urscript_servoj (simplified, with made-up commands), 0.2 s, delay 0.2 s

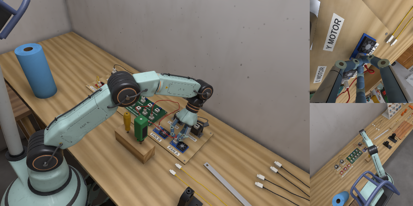R joints 26 41 59 -9 97 154, 425 -273 900, -52 -1 -86, -86 0 52, 1, tips 0 -3 144, 10 3 145, -12 3 145. Torso joints 153. Base. Camera -100 -582 1679, 55 48 -69, 69 -73 4
servoj([0.4526, 0.7228, 1.0320, -0.1557, 1.6964, 2.6907])
rq_move(252)
set_thumb([0.000, -0.003, 0.144])
set_index([0.010, 0.003, 0.145])
set_middle([-0.012, 0.003, 0.145])
set_torso([0.153])
set_base([0.000, 0.000, 0.0000])

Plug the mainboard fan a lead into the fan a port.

servoj([0.4482, 0.7555, 0.9930, -0.1655, 1.7347, 2.6898])
rq_move(241)
set_thumb([0.000, 0.000, 0.142])
set_index([-0.018, -0.004, 0.126])
set_middle([0.016, -0.004, 0.126])
